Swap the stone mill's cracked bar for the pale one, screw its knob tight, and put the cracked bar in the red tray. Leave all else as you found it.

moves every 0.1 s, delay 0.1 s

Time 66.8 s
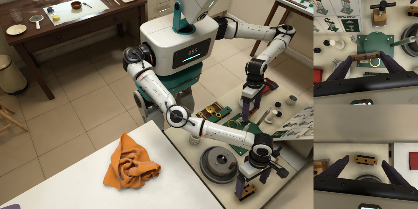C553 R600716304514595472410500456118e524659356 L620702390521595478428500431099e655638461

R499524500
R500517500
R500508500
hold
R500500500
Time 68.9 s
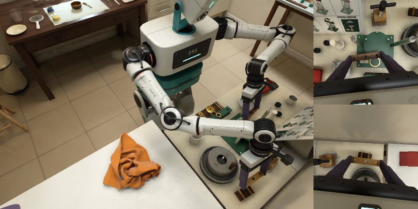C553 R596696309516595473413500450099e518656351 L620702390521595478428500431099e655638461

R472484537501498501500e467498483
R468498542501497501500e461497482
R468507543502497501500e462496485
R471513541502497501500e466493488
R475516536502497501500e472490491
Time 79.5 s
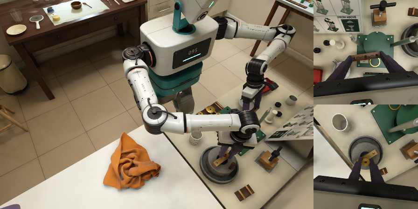C553 R576704335500600500599500487026e501642341 L620702390521595478428500431099e655638461

R500505500500514500500
R500502501501527500500
R500500501501540500500
R500500501500550500500
R500500501500553500500
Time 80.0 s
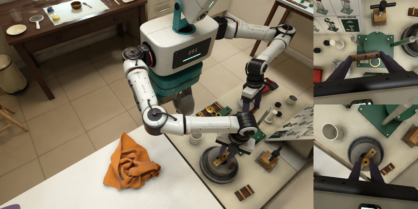C553 R576706335500600500587500451026e501644341 L620702390521595478428500431099e655638461

R500500501501554500500
R500500501500554500500
R500500501500554500500
R500500501500554500500
R500500501500554500500
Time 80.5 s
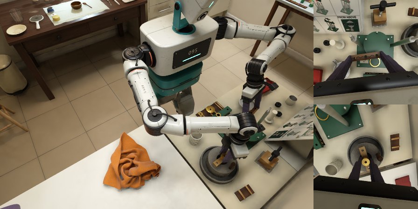C553 R576706335500600500503500400026e501645341 L620702390521595478428500431099e655638461

R500500501500554499500
R500500501500555500500
R500500501500555500500
R500500501500554500500
R500500501500554500500
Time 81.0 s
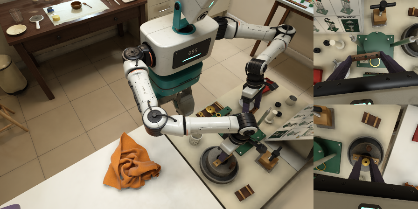C553 R576706335500600500416500446026e501646341 L620702390521595478428500431099e655638461

R500500501500554500500
R500500501501554500500
R500500501501554500500
R500500501500554500500
R500500501500553500500
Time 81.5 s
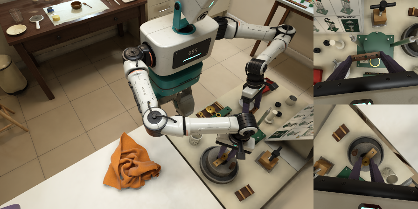C553 R576706335500600500410500545026e502647342 L620702390521595478428500431099e655638461

R500500501500545500500
R500500501500535500500
R500500501500520500500
hold
hold
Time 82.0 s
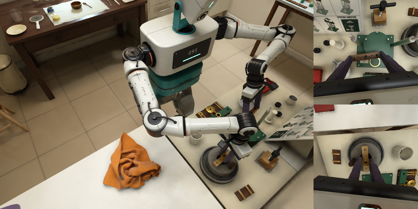C553 R576706335500600500463500593026e502648342 L620702390521595478428500431099e655638461

R500500501500499500514
hold
hold
hold
R500500499500498500500
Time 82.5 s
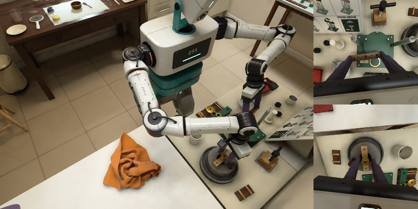C553 R576707335500600500463500593040e502649342 L620702390521595478428500431099e655638461

R500500499500486500500
R500500499500472500500
R500500500500459500500
R500500500500450500500
R500499500500446500500
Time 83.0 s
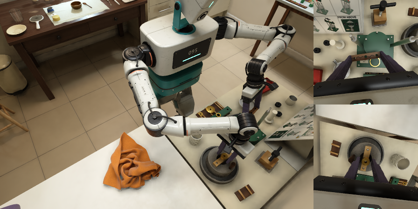C553 R576707335500600500431500572040e502648342 L620702390521595478428500431099e655638461

R500499500500446500500
R500500500500446500500
R500500500500445500500
R500500500500445500500
R500500500500445500500
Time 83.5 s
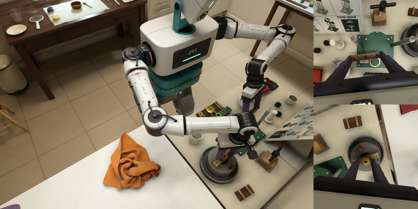C553 R576706335500600500403499477040e502646341 L620702390521595478428500431099e655638461

R500500500501445500500
R500500500501446500500
R500500500500446499500
R500500500500445499500
R500500499500445500500
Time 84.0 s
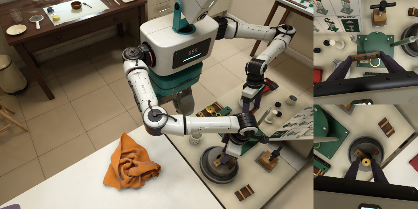C553 R576706335500600500470500405040e501645341 L620702390521595478428500431099e655638461

R500500500500446500500
R500500500500446500500
R500500500500445500500
R500500500500445500500
R500500500500445500500
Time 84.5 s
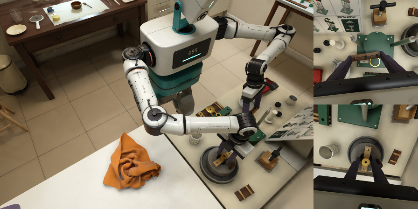C553 R576706335500600500567500426040e501644341 L620702390521595478428500431099e655638461

R500500500500446500500
R500500500500446500500
R500500500500445500500
R500500500500445500500
R500500500500445500500
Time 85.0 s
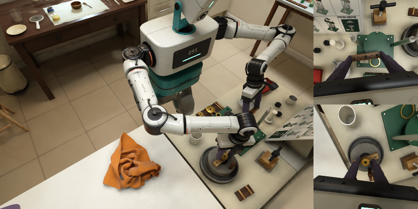C553 R576706335500600500598500521040e501643341 L620702390521595478428500431099e655638461

R500500500500447500500
R500500500500455500500
R500500500500465500500
R500500500499480500500
hold
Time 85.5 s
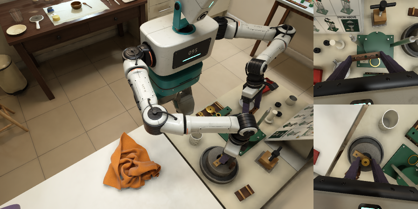C553 R576707335500600501545499589040e501642341 L620702390521595478428500431099e655638461

R500499500500500500500
R500500500500501500460
hold
R500500500500500500500
hold
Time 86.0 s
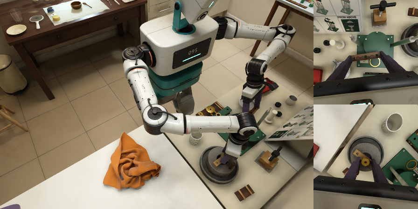C553 R576707335500600500540500592040e501642341 L620702390521595478428500431099e655638461

hold
hold
R500500501500502500500
R500500501500514500500
R500500501501528500500
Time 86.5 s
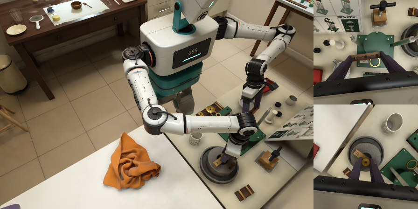C553 R576706335500600500541500591026e501642341 L620702390521595478428500431099e655638461

R500500501500541500500
R500500501500550500500
R500500501501554500500
R500500501501554500500
R500500501500554500500
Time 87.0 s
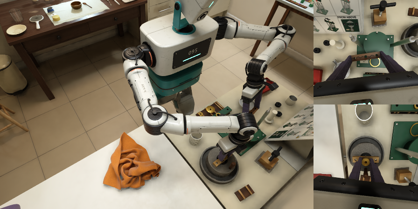C553 R576707335500600500594500535026e501643341 L620702390521595478428500431099e655638461

R500500501500555500500
R500500501500555499500
R500500501500555499500
R500500501501555500500
R500500501501555500500
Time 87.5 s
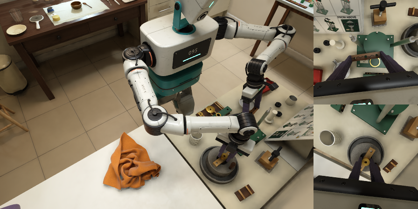C553 R576707335500600500578500437026e501644341 L620702390521595478428500431099e655638461

R500500501500554500500
R500500501500554500500
R500500501500555500500
R500500501500555500500
R500500501500555500500
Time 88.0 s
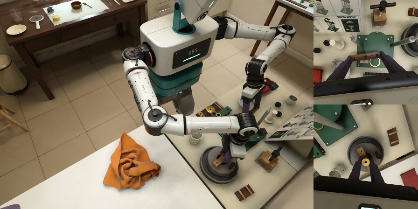C553 R576707335500600500485500401026e501644341 L620702390521595478428500431099e655638461

R500500501500555500500
R500500501500555500500
R500500501500554500500
R500500501500554500500
R500500501500555500500
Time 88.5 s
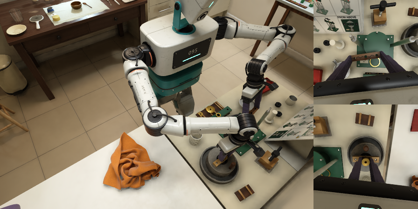C553 R576707335500600500407500463026e501646341 L620702390521595478428500431099e655638461

R500500501500555500500
R500500501500555500500
R500500501500555500500
R500500501500553500500
R500500501500545500500
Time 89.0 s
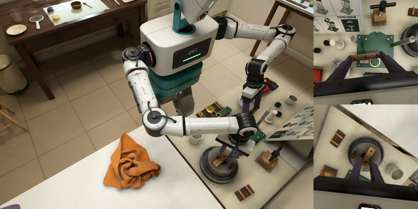C553 R576707335500600500421500562026e501647341 L620702390521595478428500431099e655638461

R500500501500535500500
R500500501500520500500
hold
hold
R500500501500500500514
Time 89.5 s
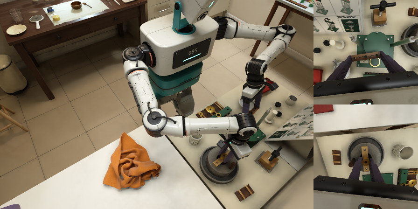C553 R576707335500600500464500593026e501648342 L620702390521595478428500431099e655638461

hold
hold
R500500500500499500500
R500500499500497500500
R500500499500486500500
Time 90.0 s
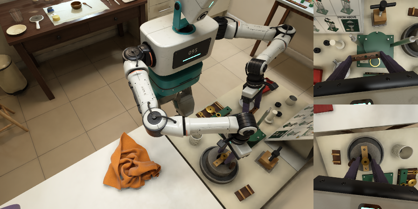C553 R576707335500600500463500593040e501648342 L620702390521595478428500431099e655638461

R500500500500472500500
R500500500500459500500
R500500500500450500500
R500500499500446500500
R500500499500445500500
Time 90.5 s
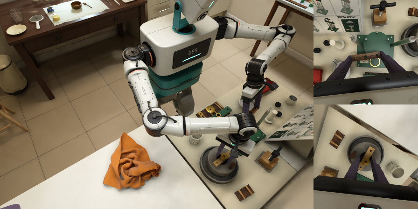C553 R576707335500600500412500548040e502647341 L620702390521595478428500431099e655638461

R500500500500446500500
R500500500500446500500
R500500500500445500500
R500500500500445499500
R500500500500445499500
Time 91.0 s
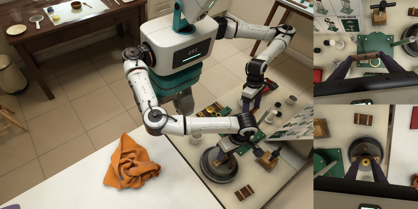C553 R576707335500600500414500448040e502645341 L620702390521595478428500431099e655638461

R500500500500446500500
R500500500500446500500
R500500500500445500500
R500500500500445500500
R501500500500445500500
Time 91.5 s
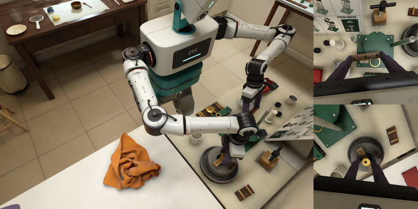C553 R576707335500600500501500400040e501644341 L620702390521595478428500431099e655638461

R500500500500445500500
R500500500500446500500
R500500500500446500500
R500500500500445500500
R500500500500445500500
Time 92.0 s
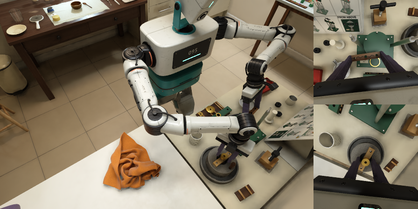C553 R576707335500600500587500450040e501643341 L620702390521595478428500431099e655638461

R500500500500446500500
R500500500500446500500
R500500500500445500500
R500500500500445500500
R500500500500447500500
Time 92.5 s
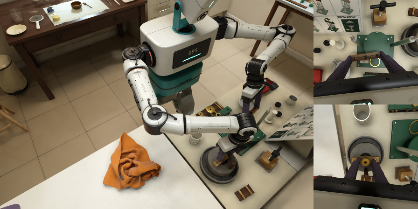C553 R576707335500600500587500550040e501643341 L620702390521595478428500431099e655638461

R500500500500455500500
R500499500500465500500
R500499500500480500500
R500500500
hold
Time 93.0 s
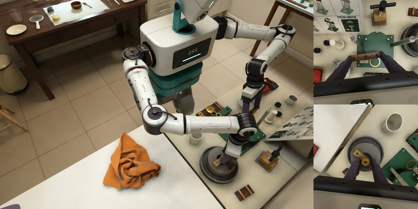C553 R576707335500600501540499592040e501642341 L620702390521595478428500431099e655638461

R500500500499500500460
R500500500
hold
hold
hold
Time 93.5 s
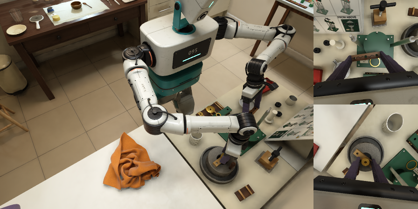C553 R576707335500600500540500592030e501642341 L620702390521595478428500431099e655638461

hold
R500500501501503500500
R500500501501514500500
R500500501500528500500
R500500501500541500500
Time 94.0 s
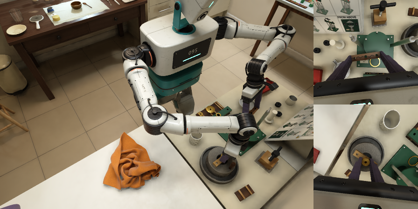C553 R576707335500600500553500585026e501642341 L620702390521595478428500431099e655638461

R500500501501550500500
R500500501501554500500
R500500501500554500500
R500500501500554500500
R500500501501555500500
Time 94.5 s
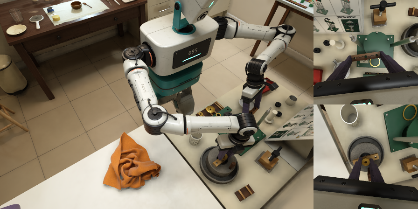C553 R576707335500600500600500505026e501643341 L620702390521595478428500431099e655638461

R500500501500555500500
R500500501500555500500
R500500501500555500500
R500500501500555500500
R500500501500554499500
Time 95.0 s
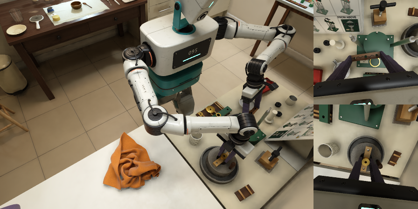C553 R576707335500600500554500416026e501643341 L620702390521595478428500431099e655638461

R500500501500554499500
R500500501500555500500
R500500501500555500500
R500500501500555500500
R500500501500555500500
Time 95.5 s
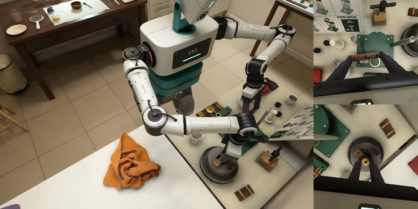C553 R576707335500600500455500411026e501645341 L620702390521595478428500431099e655638461

R500500501500555500500
R500500501500554500500
R500500501500554500500
R500500501500555500500
R500500501500555500500
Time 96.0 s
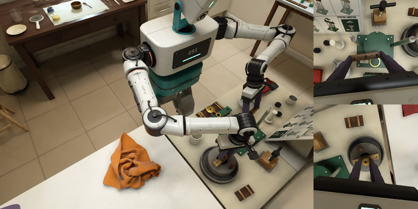C553 R576707335500600500400500493026e501646341 L620702390521595478428500431099e655638461

R500500501500555500500
R500500501500555500500
R500500501500553500500
R500500501500545500500
R500500501500535500500
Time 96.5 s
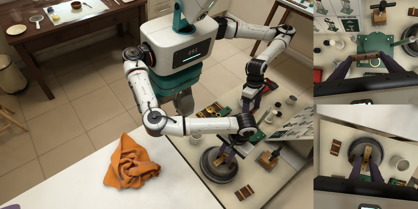C553 R576707335500600500442500581026e501647341 L620702390521595478428500431099e655638461

R500500501500520500500
hold
hold
R500500501500500500514
hold
R500500501500499500500
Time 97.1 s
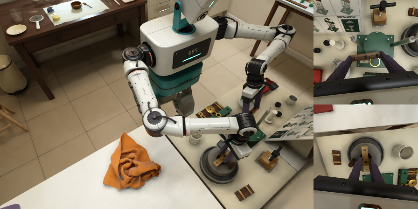C553 R576707335500600500464500593026e502648342 L620702390521595478428500431099e655638461

hold
R500501499500497500500
R500501499500486500500
R500500500500472500500
R500499500500459500500
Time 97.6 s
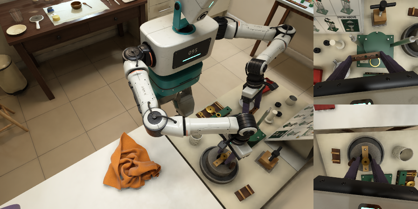C553 R576707335500600500455500589040e502648342 L620702390521595478428500431099e655638461

R499500499500450500500
R500500499500447500500
R500500500500446500500
R500500500500445500500
R500500500500445500500
